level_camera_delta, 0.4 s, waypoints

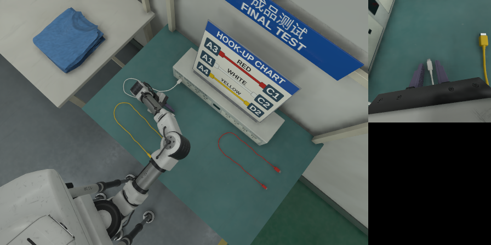R -74 1125 302, 61 73 -31, -45 0 -89, 28. Base. Camera 1141, 0 98 22, 100 0 0

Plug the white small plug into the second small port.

R500500500500499499472 B499500500
